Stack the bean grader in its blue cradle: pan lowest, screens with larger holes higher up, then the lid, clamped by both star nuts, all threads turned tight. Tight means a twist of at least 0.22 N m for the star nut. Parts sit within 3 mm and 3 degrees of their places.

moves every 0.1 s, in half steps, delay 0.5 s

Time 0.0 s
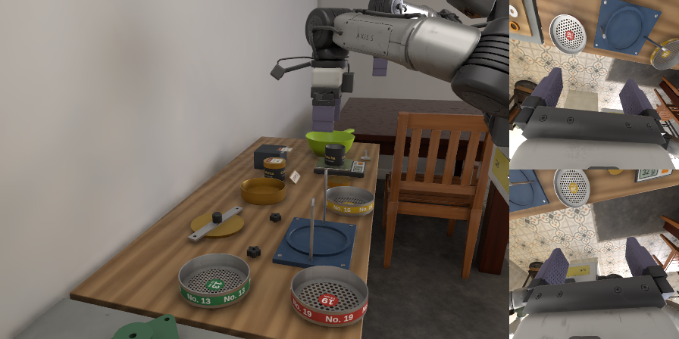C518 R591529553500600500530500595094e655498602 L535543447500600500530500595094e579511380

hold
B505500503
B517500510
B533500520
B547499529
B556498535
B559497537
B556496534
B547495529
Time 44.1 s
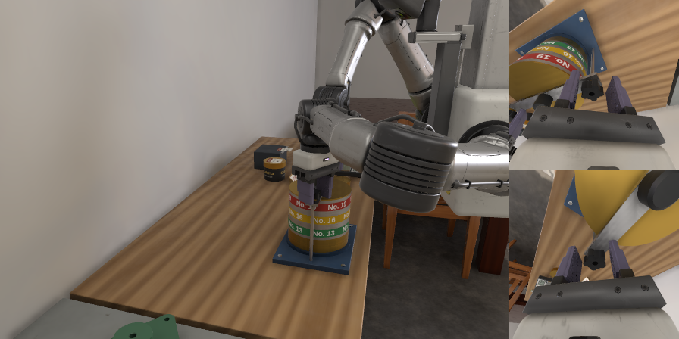C518 R547586502500600500411500454046e584481545 L531586453500600500423500436045e549540373

R497500499500384500500 L497498499500380500500e504484502
R500500500500382500500 L499500498498380501500
R500500500499382498500 L499500498500380500500
R500502500499382498500e475546535 L500500500500380500500e505484504
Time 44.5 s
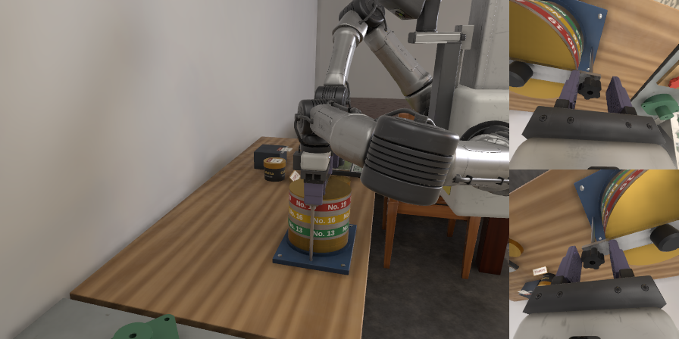C518 R547586502500600500474500403046e573491562 L532586454500600500496500400046e549536374

R498502501500384500500 L498500501500380500500
R499500503500382500500 L499500503500382500500e504478507
R499500503500382500500 L499500503500382500500
R498500501500382500500e482538521 L501500502500380500500
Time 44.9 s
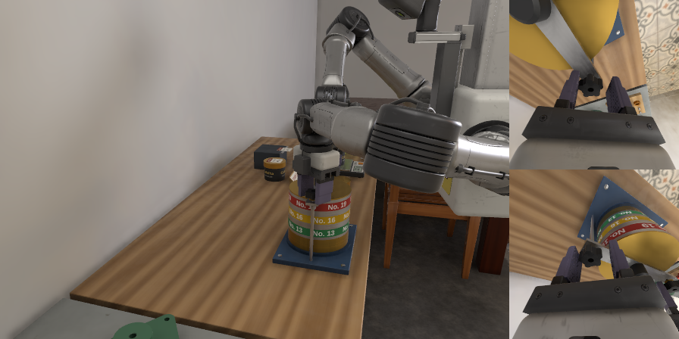C518 R547585502500600500554500416046e566501571 L531586454500600500572500430046e550533374

R500500500500382500500 L500500500500380500500
R500500500500382500500 L500500500500380500500e505480504
R500500500500384500500 L498500501500380500500
R498500501500384500500e487532513 L498500501500380500500e504478507
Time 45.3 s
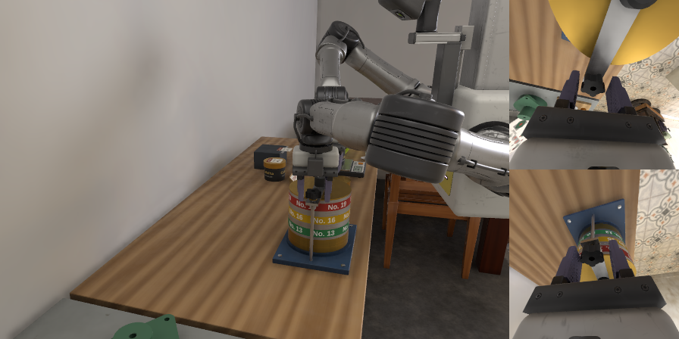C518 R546586502500600500596500473046e563507575 L531586454500600500600500496045e550531375

R498500501500382500500 L498500501500380500500
R498500501500382500500e489532509 L500498500500382500500e507476507
R501502502500382500500 L501500502500382500500
R501500502500382500500e491530508 L499500503500380500500
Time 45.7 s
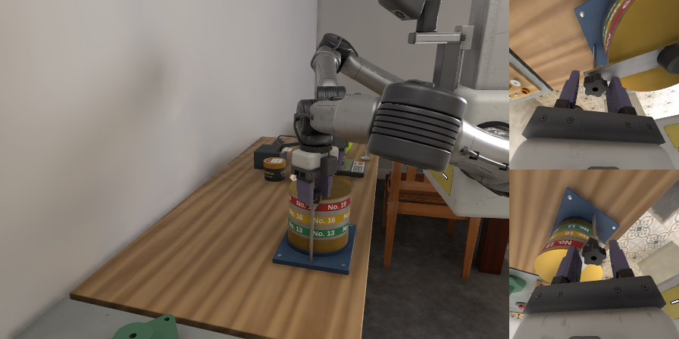C518 R546586502500600500585500553046e559516580 L531586454500600500569500572045e551527376

R499500503500382500500 L499500503500380500500
R498500501500382500460e490526504 L498500501500380500460e508474509
R498500501500382500460 L498500501500380500460
R500500500500390500460 L498500501498388501460
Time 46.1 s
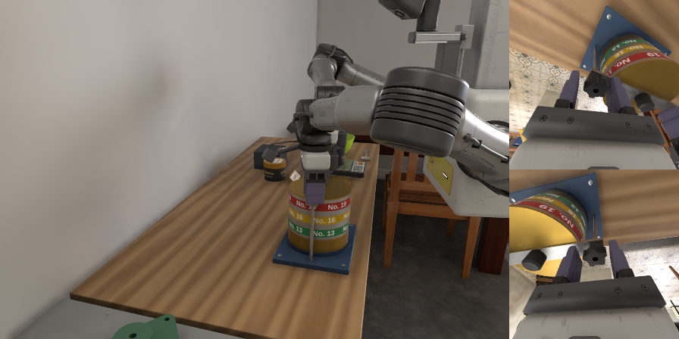C518 R546585503500600500509500600046e556524583 L531586454500600500483500598045e552522378

R500500500500428500500 L500500500498428501500
R500500500500470500460 L500500500500470500461
hold
L498500501501500502500
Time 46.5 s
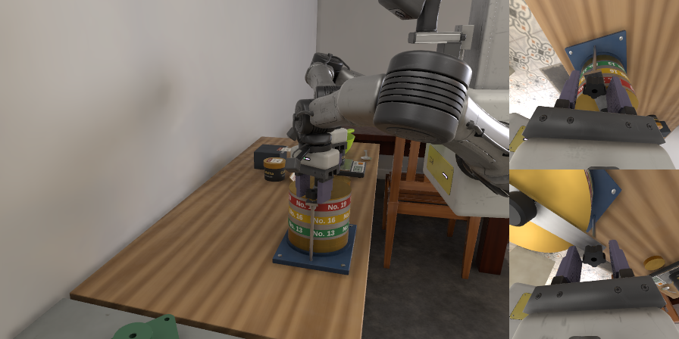C518 R546586503500600500440500580046e555529584 L531586455501600500421501561045e553518379

hold
hold
hold
R500500500500550500500e505480497 L498500501500552500500e500506496
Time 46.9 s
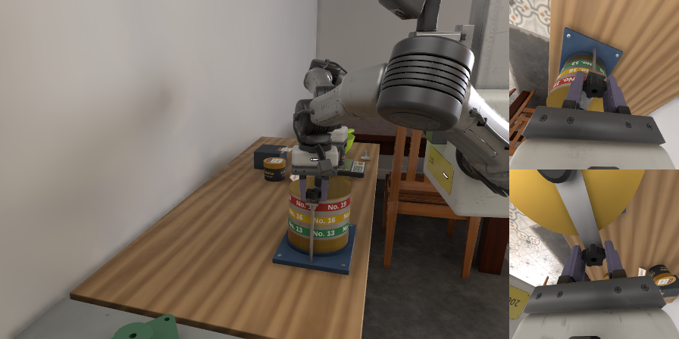C518 R546585503500600499408500539034e554533584 L531586455501600499401501512033e554515381

R500500500500600500500 L500500500500602500500
R500500500502626499500 L500500500501626502500
R500500500502626499500e509468492 L500500500500628500500e493526488
R500500500500628500500 L500500500500630500500
R500500500500628500500e512462493 L500500500502630499500e495520492
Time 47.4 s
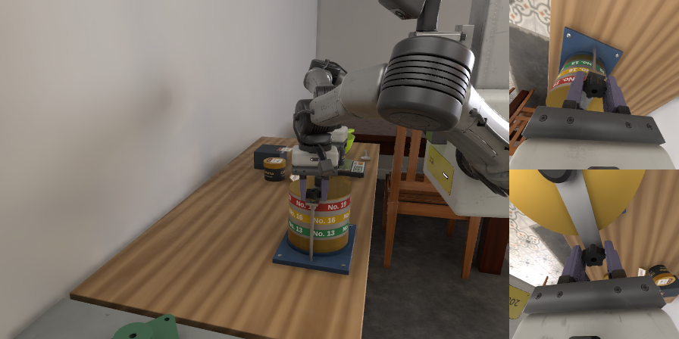C518 R546585503500600499409500541033e554533584 L531586455500600500401501513033e554515380

R500500500502628499500 L500500500500628500500
R500500500502628499500 L500500500500628500500
R500500500500628500500e514462489 L500500500500628500500e494522494
R500500500502628499500 L500500500499628498500
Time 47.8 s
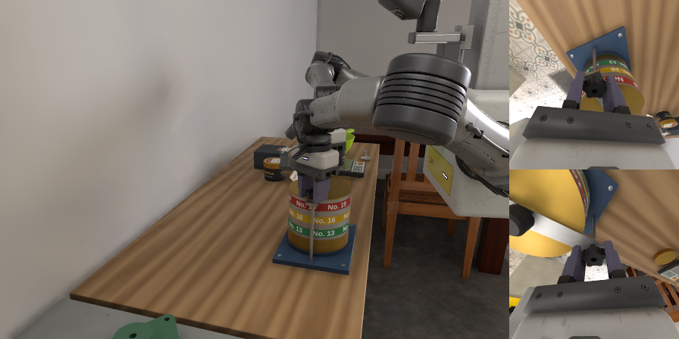C518 R546586503500600499483501599033e556526583 L531586455500600499456500590033e552521378

R500500500502628499500e517458482 L500500500499628498500
R500500500500622500500 L500500500500622500500e495518496
R500500500500594500500 L499500498500594500500
R500500500502564499500 L499500498500564500500
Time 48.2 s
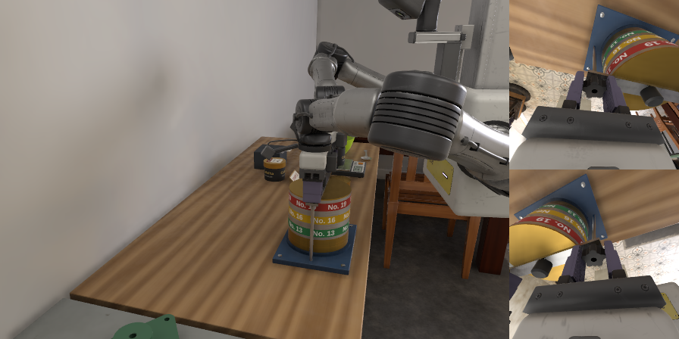C518 R546586503500600500558500582033e558521582 L530586455500600500533500594033e551525377

R500500500500546500500 L499500498500546500500
R500500500500542500500 L499500498500542500500
R500500500500542500500 L499500498500542500500
R500500500500548500500e510480489 L499500498500548500500e500502500
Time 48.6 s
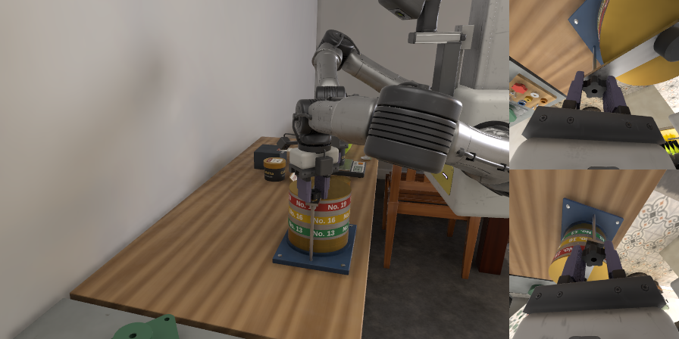C518 R546586503500600500600500503033e562511578 L530586455500600500595500530033e550529376

R500500500500576500500 L499500498500574500500
R500500500500606500500e522460475 L499500498499604498500
R500500500500622500500 L499500498499622498500
R500500500500622500500e529454463 L499500498500622500500e497512499
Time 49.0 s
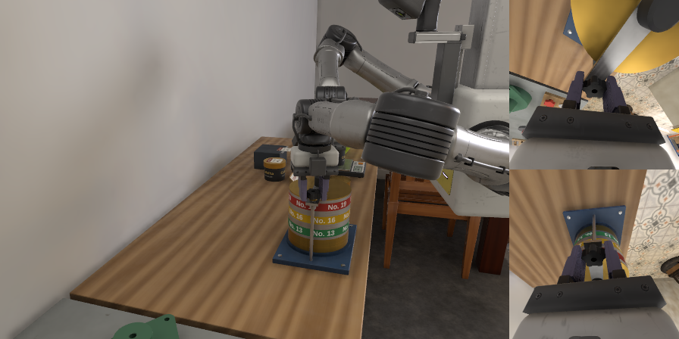C518 R546586503500600500596500472033e563508577 L531586455500600500600500499033e549531376

R500500500500594500500 L499500498500596500500
R500500500500564500500 L499500498500564500500
R500500500500546500500 L499500498500546500500
R500500500500542500500 L499500498500542500500
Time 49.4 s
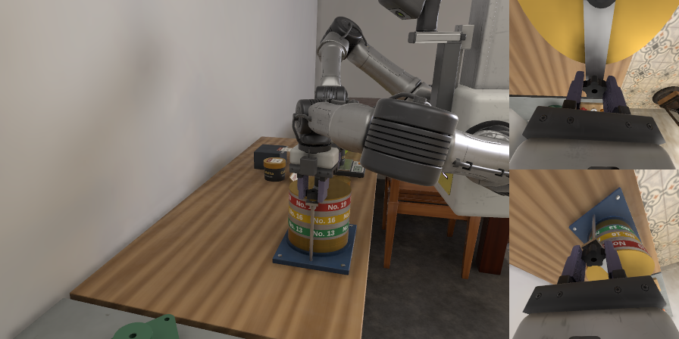C518 R546586503500600500567500425033e565503574 L531586455500600500585500447033e549532376

R500500500500542500500 L499500498500542500500
R500500500499548498500 L499500498500548500500
R500500500500574500500e524470466 L499500498500576500500e498504501
R500500500500604500500 L499500498500606500500
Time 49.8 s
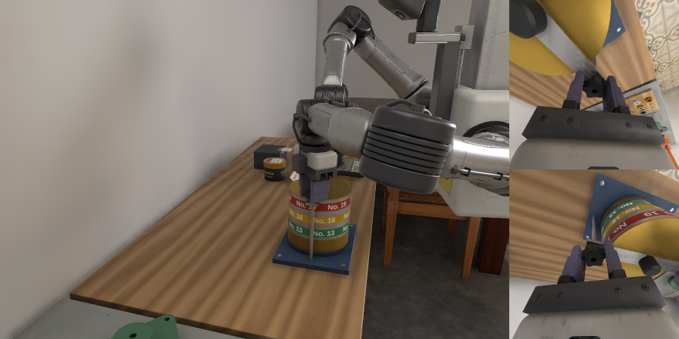C518 R546586503500600500512500401033e570496568 L531586455500600500539500408033e548535375

R500500500500622500500 L499500498500622500500
R498500501500620500513 L499500498500618500513e497512499
R498500501500580500500 L499500498500580500500
R498500501500536500500 L498500501500536500500
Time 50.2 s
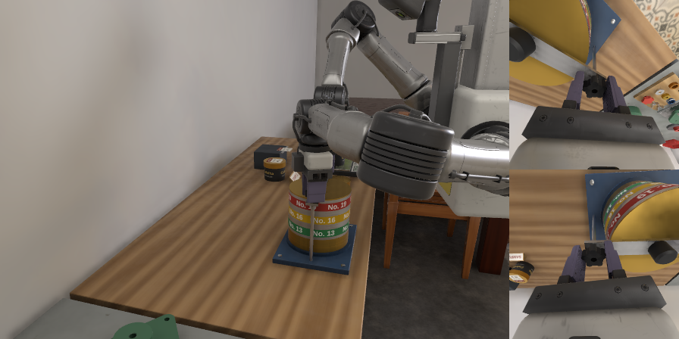C518 R546586503500600500470500404033e573491563 L531586455500600500498500400033e548537375

R498500501500510500500 L498500501500510500500
R500500500500504500500 L498500501500504500500
R502500499500504500500 L500500500500504500500
Re496502505 L502500499500504500500
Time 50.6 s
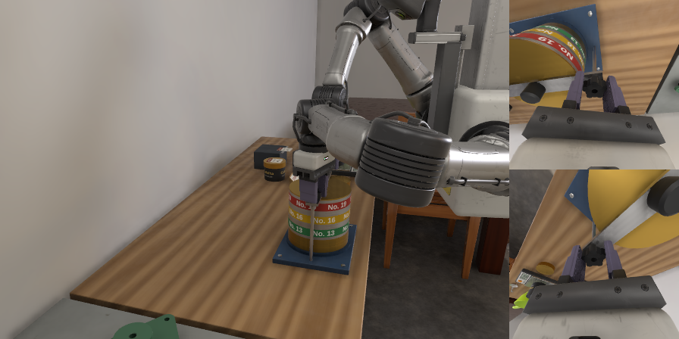C518 R546586503500600500413500451033e580484553 L531586455500600500430500429036e547539375

R500500500500496500500 L500500500500498500500
R498500501500488500500e488512519 L500500500500488500500
R500500500500476500500 L500500500500474500500
R500500500500464500500 L500500500500464500500
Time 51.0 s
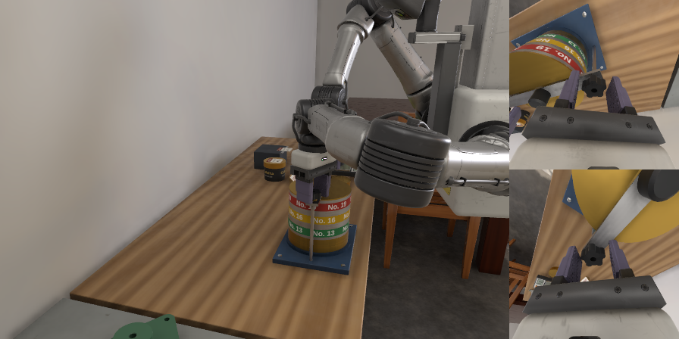C518 R546586503500600500410500456046e580484552 L531586455500600500426500432046e547539375

R500500500500458500500 L500500500500460500500
R500500500500458500500 L500500500500458500500
R500500500500458500500 L500500500500458500500e503488501
R500500500500452500500 L500500500500452500500
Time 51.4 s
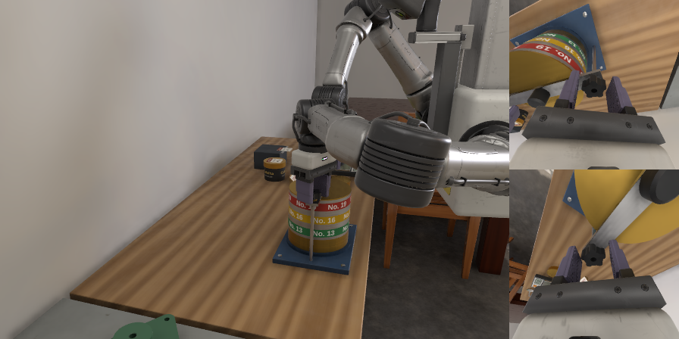C518 R546586503500600500412500452046e579485554 L531586455500600500429500429046e547539375

R500500500500424500500 L500500500500424500500
R500500500500396500500 L500500500500394500500
R500500500500378500500 L500500500500378500500e505480504
R500500500500374500500 L500500500500374500500
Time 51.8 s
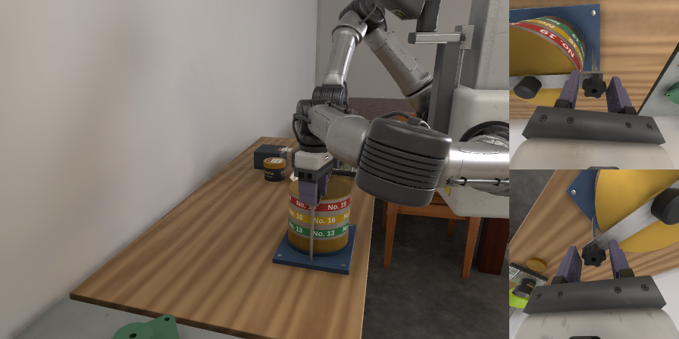C518 R546586503500600500432500426046e576488559 L531586455500600500456500410046e548538375

R500500500500372500500 L500498500500372500500
R500502500500372500500e472548534 L500500500500372500500e502484503
R500502500500372500500 L500500500500372500500
R500500500500374500500 L500500500500372500500
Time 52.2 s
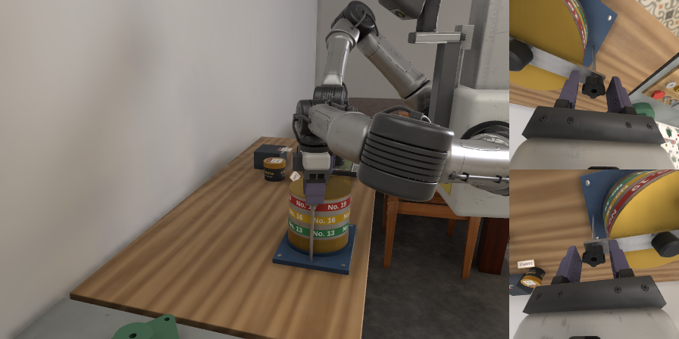C518 R546586503500600500481500402046e572493565 L531586455500600500509500400046e548537375

R500500500499374498500e480544524 L500500500500372500500e503482505
R500500500499378498500 L500500500500378500500
R500500500500404500500 L500498500500406500500
R500500500500436500500 L500500500500436500500
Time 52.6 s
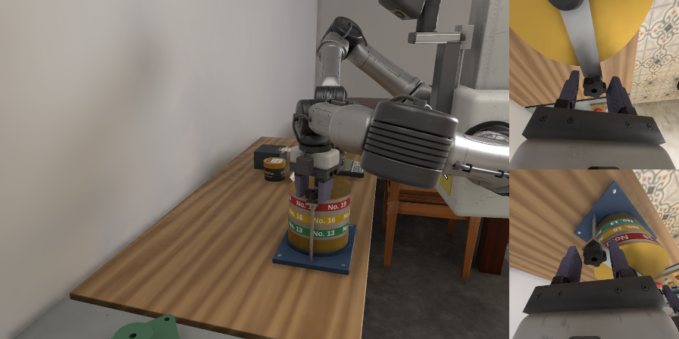C518 R546586503500600500565500424046e565503573 L531586455500600500584500445046e549533375

R500500500500454500500 L500500500500454500500e502490503
R500502500500458500500 L500500500500458500500
R500500500500458500500e497508502 L500500500500458500500
R500500500500454500500 L500500500500452500500
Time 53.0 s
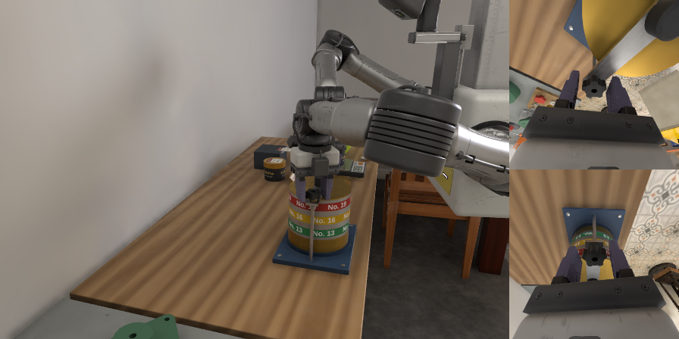C518 R546586503500600500600500507046e560514579 L531586455500600500594500534046e550529376

R500500500500426500500 L500500500500426500500e503486505
R502502499500396500500 L500500500500396500500
R500500500500376500500e487534510 L499500498500378500500e506478506
R500500500500372500500 L499500498500372500500
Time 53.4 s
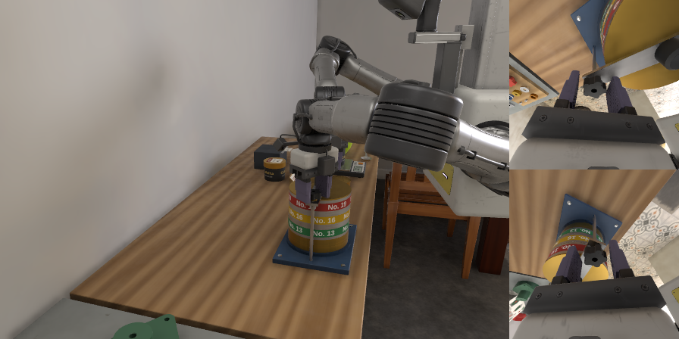C518 R546586503500600500593500538046e559517580 L531586455500600500579500562046e550528376

R500500500500372500500e491532508 L498498501500372500500e507476507
R500502500500378500500 L500500500500378500500
R500500500500406500500 L500500500500406500500
R500500500500436500500 L500500500500436500500
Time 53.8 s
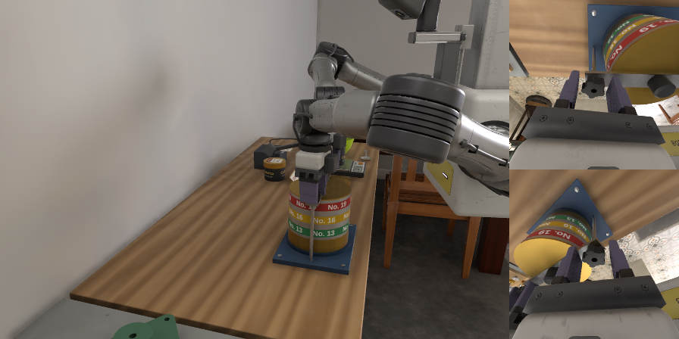C518 R546586503500600500560500580046e557521582 L531586455500600500535500594046e551526377

R500500500500454500500e497504499 L500500500500454500500e503486505
R500500500500458500500 L500500500500458500500
R500500500500460500500 L500500500500458500500
R500500500500454500460 L500500500500452500460
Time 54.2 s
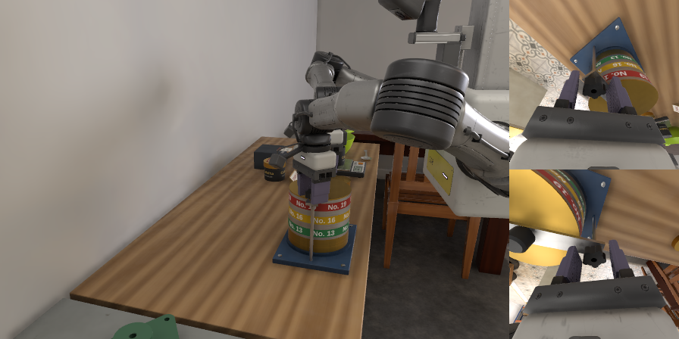C518 R546586503500600500471500596046e555529584 L531586455500600500446500584046e552521378

R500500500500426500460 L500500500500426500460
R500500500500402500460e494520501 L500500500500404500460e508478509
R500500500500426500500 L500500500500426500500
R500500500500468500460
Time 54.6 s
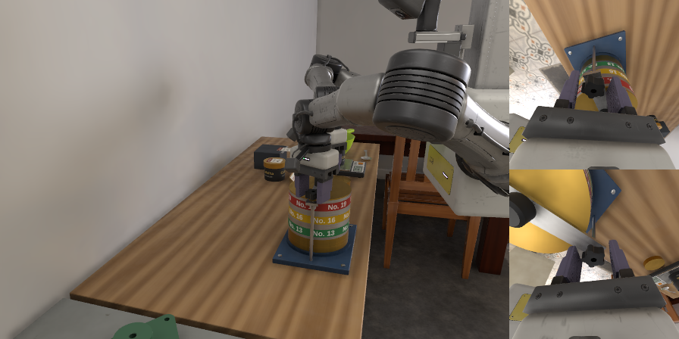C518 R546586503500600500443500582046e554531584 L530586455500600500422501563046e553519379

L500500500500494500460
hold
hold
hold
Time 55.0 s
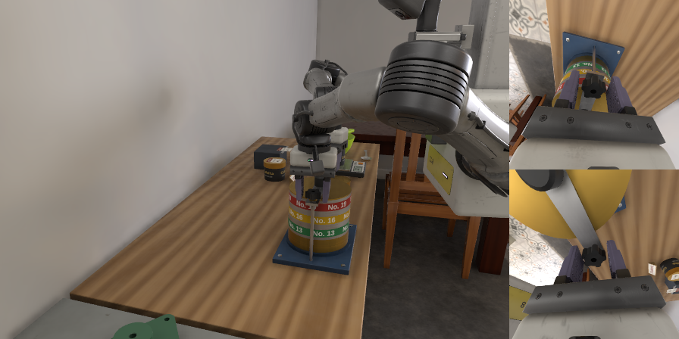C518 R546586503500600500410500544036e553534584 L530586455500600500402500518045e554517380

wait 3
R500500500500550500500 L498500501501550502500
R500500500500600500500e506478494 L498500501501600502500
R500500500500626500500 L500500500500626500500
R502500499500628500500e508468495 L500500500500628500500e493522493
R502500499500628500500 L500500500500628500500
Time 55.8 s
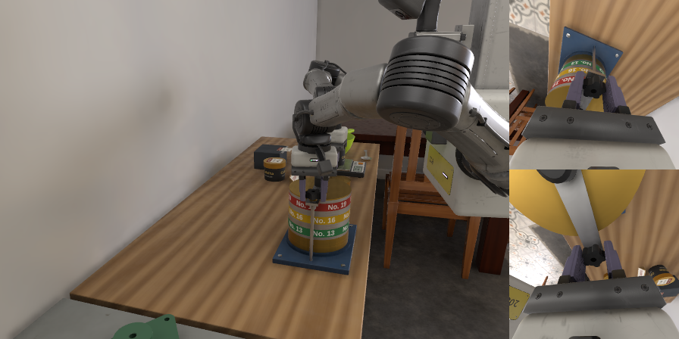C518 R546586503500600500408500539033e553534584 L531586455501600500401501512033e554515381

R502502499500628500500e510466494 L500500500500628500500
R502502499500626500500 L500500500500628500500
R502502499500628500500e513464490 L500500500500628500500e494518494
R502502499500628500500 L500500500500628500500
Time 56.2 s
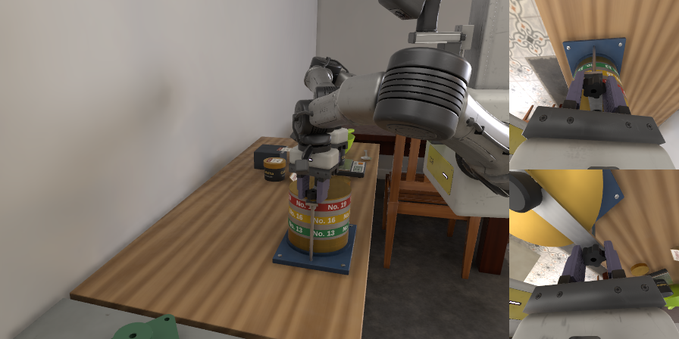C518 R546586503500600500451500587033e555529584 L531586455500600500429501570033e552520379

R502502499500628500500e513462487 L502500499500628500500e497518495
R501502497500628500500 L502500499500628500500
R501502497500628500500e515460483 L502500499500628500500e495518496
R501502497500628500500 L501500497499628498500
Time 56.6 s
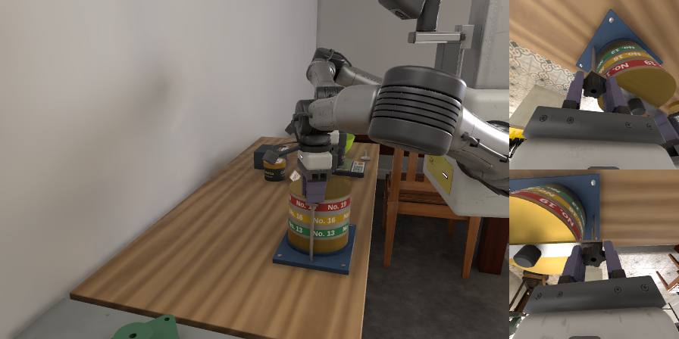C518 R546586503500600500538500593033e557523582 L531586455500600499511501599033e551525377

R501502497500628500500e518458479 L501500497499628498500e496516498
R501502497500628500500 L499500498499628498500
R499502498500626500500e522454475 L499500498499628498500e496514498
R499502498500626500500 L499500498499628498500
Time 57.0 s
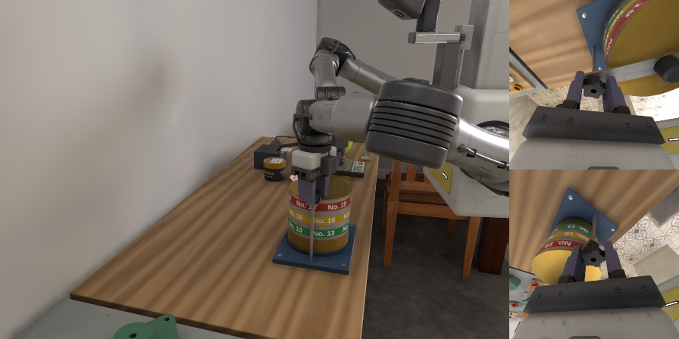C518 R546586503500600500592500538033e559517580 L531586455500600500578501562033e550528377

R499502498500628500500 L499500498499628498500
R499502498500628500500e528452461 L499500498499628498500e496514498
R499502498500628500500 L499500498499628498500
R499502498500628500500 L499500498499628498500
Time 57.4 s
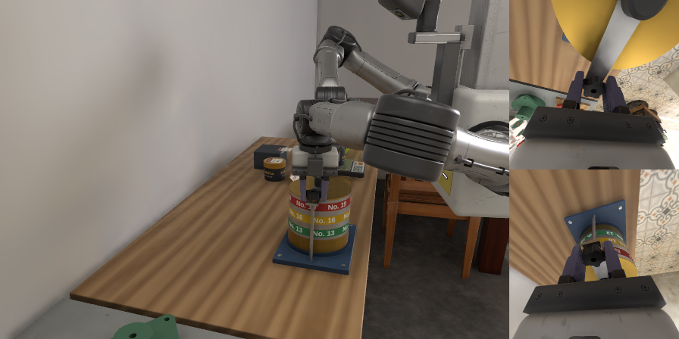C518 R546586503500600500587500451033e563509577 L531586455500600500597500478033e549532376

R499502498500628500500 L497500499500626500500e497510499
R500502500500628500500 L497500499500626500500
R500502500500620500513 L497500499500620500513
R500500500502582499500 L497500499500584500500
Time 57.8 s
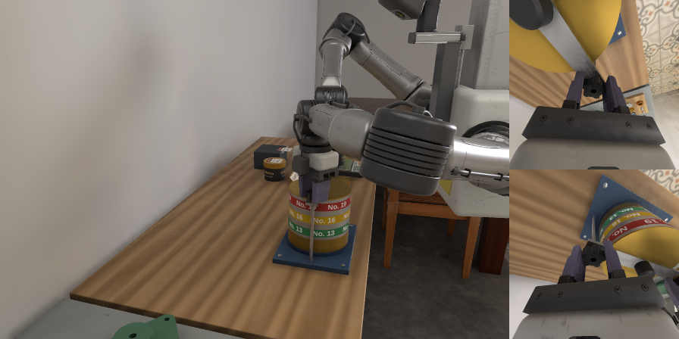C518 R546586503500600500506500400033e569497568 L531586455500600500533500406033e548536375

R500500500502540499500 L498500501500542500500
R499500498500508500500 L498500501500508500500
R500500500500484500500 L500500500500486500500
R500500500500442500500 L500500500500442500500e503488501
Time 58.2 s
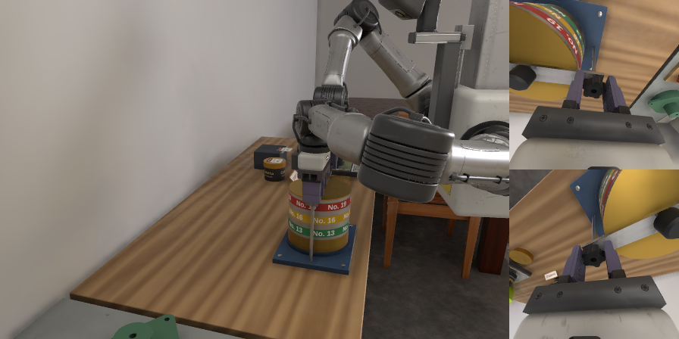C518 R546586503500600500433500426033e574490561 L531586455500600500457500410033e548538375

R500500500500400500500 L500500500500400500500
R500500500500378500500 L500500500500376500500e504482502
R500500500500372500500e467544549 L500500500500372500500
R500500500500372500500 L500500500500372500500
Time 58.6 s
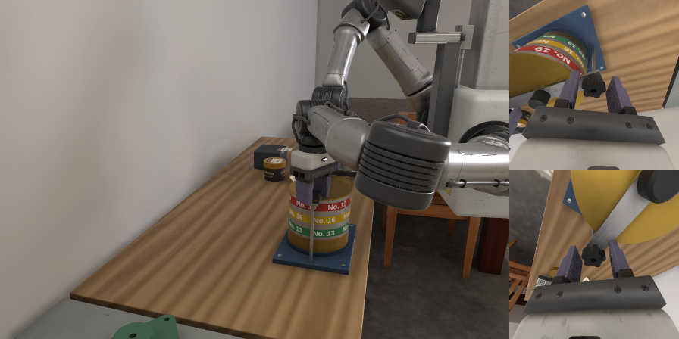C518 R546586503500600500410500456046e578486556 L530586455500600500426500433046e547540375

R500500500500372500500 L500500500500374500500e503484505
R500500500500374500500 L500500500500372500500
R500502500500374500500e474546533 L500500500500372500500
R500502500500372500500 L500500500500372500500
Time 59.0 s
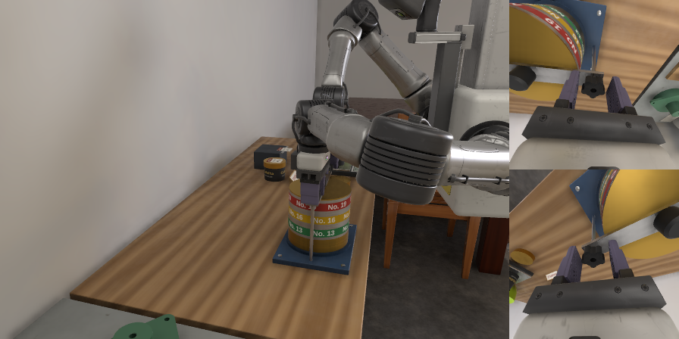C518 R546586503500600500460500408046e571494566 L530586455500600500487500401046e548537375

R500500500499372498500e479542527 L502500499500372500500e503480505
R500500500499372498500 L500500500500372500500
R500500500500372500500 L500500500500372500500e506478506
R502502499500374500500 L500500500500374500500
